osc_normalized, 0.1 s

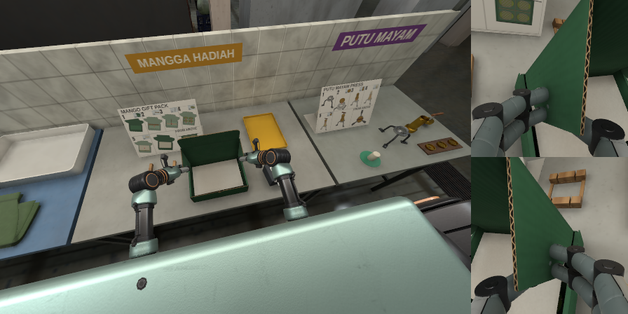R 514 -136 188, 55 40 -73, 25 -92 -32, 0, tips 0 -7 146, 12 8 146, -12 8 146. L 514 147 188, 56 -40 -73, -24 -92 32, 0, tips 0 6 145, 12 -8 146, -12 -9 145. Base. Head -12 58. Camera 120 -14 853, 52 -11 -85, -21 -98 0

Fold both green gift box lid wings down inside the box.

[-0.001, 0.003, -0.001, 0.011, -0.002, -0.021, 1.00, 0.000, 0.000, 0.000, 0.000, 0.000, 0.000, 0.000, 0.000, 0.000, 0.000, -0.006, -0.001, -0.007, -0.005, 0.014, 1.00, 0.000, 0.000, 0.000, 0.000, 0.000, 0.000, 0.000, 0.000, 0.000, 0.000, 0.000, 0.000, 0.000, 0.000]
